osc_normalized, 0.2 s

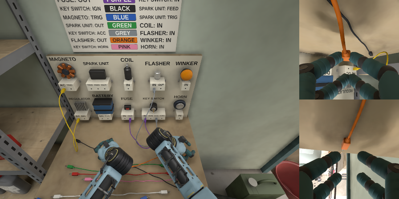R 492 -180 874, 20 -68 -71, 96 28 0, 23, tips 19 -19 131, 19 20 131, -19 19 131, -19 -20 131. L 492 212 899, 60 51 -62, -65 76 0, 6, tips 19 7 130, 19 -15 131, -19 -5 130, -19 5 130. Base. Head 0 41. Camera 137 1 1501, 75 0 -66, 0 -100 0

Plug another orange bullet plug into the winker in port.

[-0.007, -0.043, -0.067, -0.105, -0.023, -0.015, 0.59, 0.000, 0.000, 0.000, 0.000, 0.000, 0.000, 0.000, 0.000, 0.000, 0.000, 0.000, 0.000, 0.000, 0.000, 0.000, 0.000, 0.000, 0.000, 1.00, 0.000, 0.000, 0.000, 0.000, 0.000, 0.000, 0.000, 0.000, 0.000, 0.000, 0.000, 0.000, 0.000, 0.000, 0.000, 0.000, 0.000]
